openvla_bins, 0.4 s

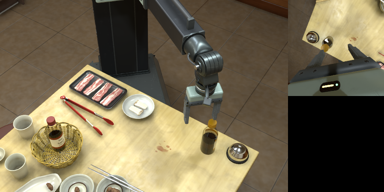R 197 74 1306, 1 67 74, -99 13 -11, 90. Camera 1220, -2 -67 -74

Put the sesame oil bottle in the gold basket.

159 128 127 128 128 128 208
